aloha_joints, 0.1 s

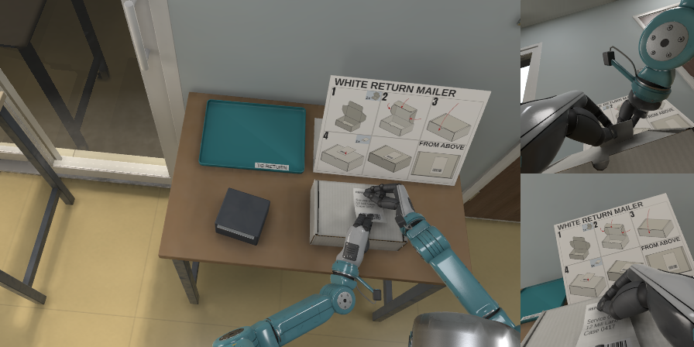R joints 32 17 -46 83 6 -31 95, 586 -17 891, 30 77 -56, 93 -36 0, 0, tips 17 44 124, 17 52 125, 6 44 65. L joints 19 11 -60 81 82 48 -43, 504 -15 906, 82 -40 -40, -50 -18 -85, 0, tips 16 -42 124, 17 -53 125, 7 -45 63. Torso joints 358. Base. Camera 45 277 1997, 45 0 -89, 12 -99 6
[0.328, 0.193, -1.045, 1.418, 1.430, 0.839, -0.757, 0.00, 0.016, -0.042, 0.124, 0.017, -0.053, 0.125, 0.007, -0.045, 0.063, 0.563, 0.288, -0.797, 1.443, 0.107, -0.541, 1.655, 0.00, 0.017, 0.044, 0.124, 0.017, 0.052, 0.125, 0.006, 0.044, 0.065, 0.358, 0.000, 0.000, 0.000]

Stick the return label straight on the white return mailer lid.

[0.309, 0.187, -1.006, 1.468, 1.506, 0.794, -0.848, 0.00, 0.016, -0.042, 0.124, 0.017, -0.054, 0.125, 0.007, -0.045, 0.063, 0.562, 0.286, -0.801, 1.428, 0.108, -0.543, 1.652, 0.00, 0.019, 0.074, 0.108, 0.023, 0.023, 0.108, 0.006, 0.045, 0.064, 0.358, 0.000, 0.000, 0.000]
